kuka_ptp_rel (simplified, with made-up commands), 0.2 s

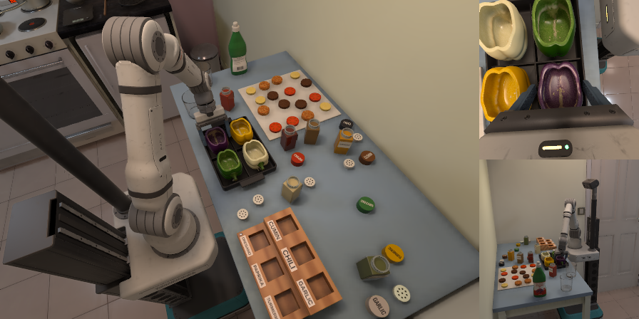R joints -58 27 117 -16 57 158, 307 299 57, 1 -41 -91, -100 -2 0, 93. Torso joints 605. Base. Camera 215 -316 787, 15 54 -83, 93 -37 -7

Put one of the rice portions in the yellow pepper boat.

PTP_REL {A1 0.09, A2 -3.18, A3 -0.38, A4 0.52, A5 3.34, A6 -1.14}
